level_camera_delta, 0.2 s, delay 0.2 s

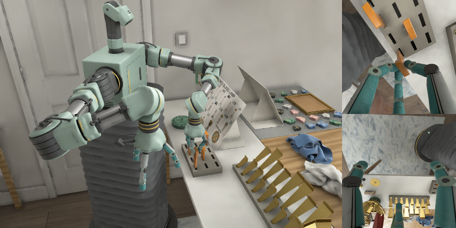R -75 597 726, 0 100 0, 28 0 96, 142, tips 0 -82 147, 71 41 147, -71 41 147. L 89 828 1136, 0 100 0, 98 0 20, 9, tips 0 21 146, 6 -5 145, -7 -5 144. Base. Camera 969, -1 49 87, 100 3 0

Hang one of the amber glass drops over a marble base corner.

R500500500500500500500i500500500 L509408526500500500491t500490496i491507494m508506495 B500500500
